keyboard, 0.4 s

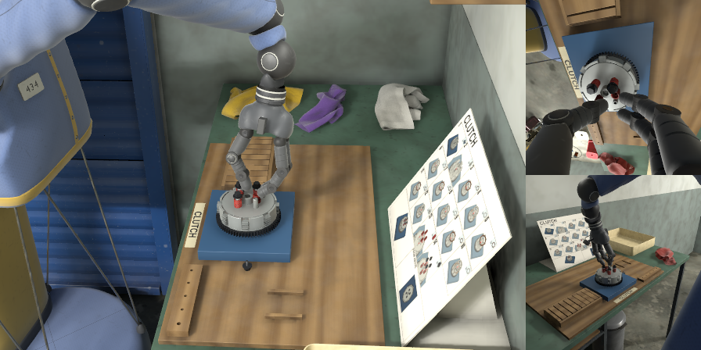R -39 870 1271, -18 95 -24, 96 12 -26, 16, tips 0 -20 176, 15 18 178, -15 18 178. Base. Camera 1805, -2 56 83, 100 3 0

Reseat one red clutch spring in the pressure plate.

> d1 f7
